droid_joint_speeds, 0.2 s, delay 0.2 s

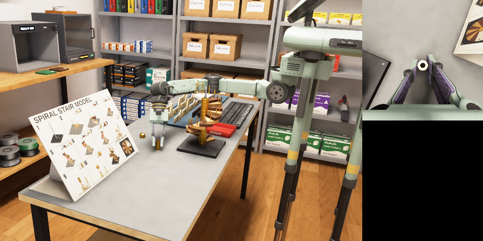R joints 8 86 -86 86 -74 72 -46, 633 435 32, -26 43 -87, 86 51 0, 19. Torso joints 609. Base. Camera -67 1512 604, 45 -83 -34, -87 -49 4

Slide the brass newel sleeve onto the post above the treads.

[0.01, 0.09, 0.07, 0.03, 0.07, 0.07, 0.05, 1.00, 0.000, 0.000, 0.000, 0.00]
